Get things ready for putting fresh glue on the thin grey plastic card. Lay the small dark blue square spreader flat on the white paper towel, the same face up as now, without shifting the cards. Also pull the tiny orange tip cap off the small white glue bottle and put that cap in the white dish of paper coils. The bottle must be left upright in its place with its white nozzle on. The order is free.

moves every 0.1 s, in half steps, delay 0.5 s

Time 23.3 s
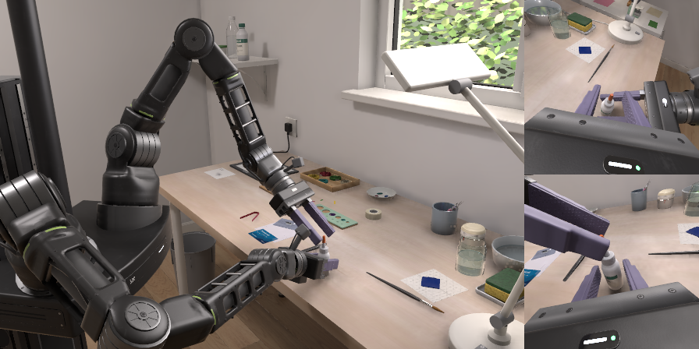C519 R535649520556539573579500439044e446612404 L534632516559563449434500425045e458512550

L498498500500500500460
L498500500500500500467
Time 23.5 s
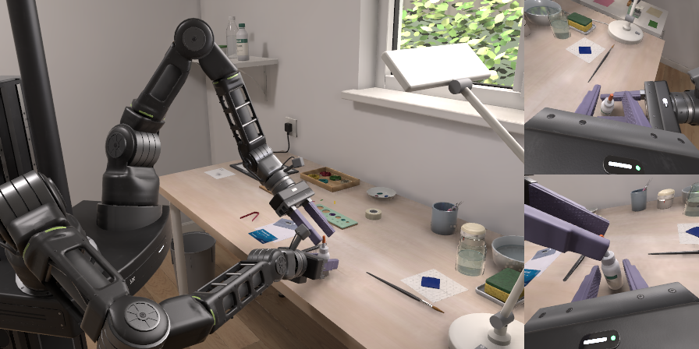C519 R535649520556539573579500439044e446612404 L534632516559563449434500425045e458512550

hold
hold
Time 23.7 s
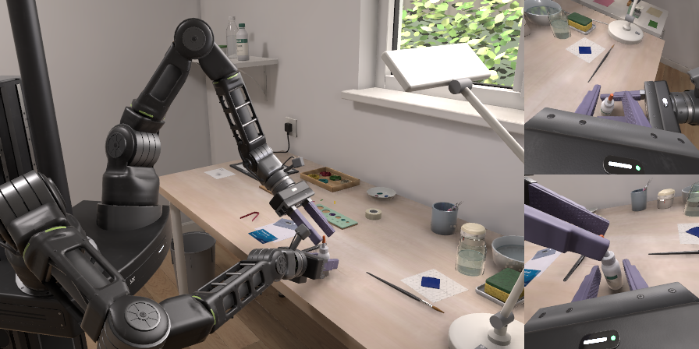C519 R535649520556539573579500439039e446612404 L534632516559563449434500425042e458512550

hold
hold
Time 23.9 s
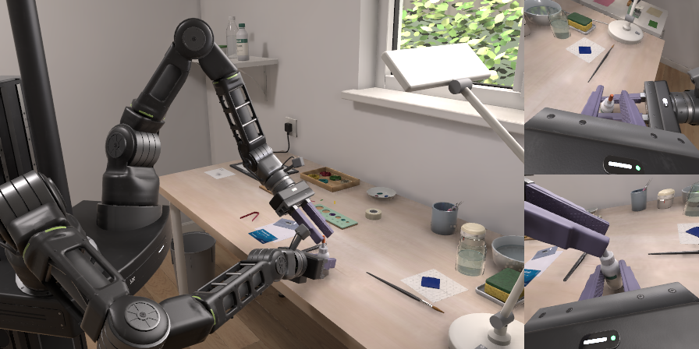C519 R535649520556539573579500439029e446612404 L534632516558563449434500425024e458512551

L500496500
L500494500
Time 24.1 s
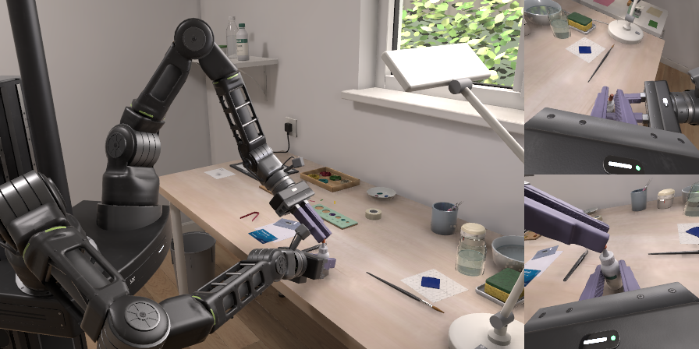C519 R535649520556539573579500439029e446612404 L533632516558563448434500425008e458512550

L498490500
L498486500
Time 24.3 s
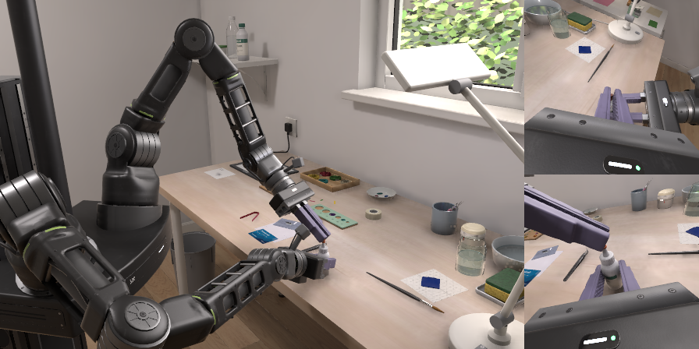C519 R535649520556539573579500439029e446612404 L534632516558563448434500425007e458512550

L498480500
L498474500
L498474500
